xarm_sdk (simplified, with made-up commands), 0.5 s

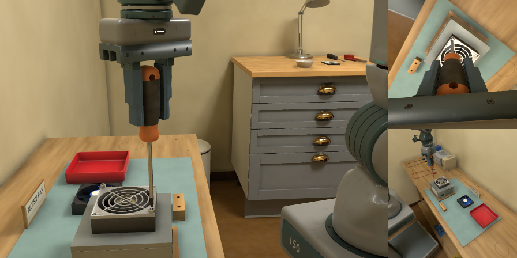R 425 -45 275, 1 -2 -100, 89 46 0, 32. Camera 504 438 408, -27 -91 -30, -96 28 0
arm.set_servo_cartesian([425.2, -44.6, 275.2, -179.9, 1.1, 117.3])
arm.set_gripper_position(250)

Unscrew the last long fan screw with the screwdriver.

arm.set_servo_cartesian([430.1, -45.5, 276.1, -180.4, 1.1, 51.3])
arm.set_gripper_position(174)
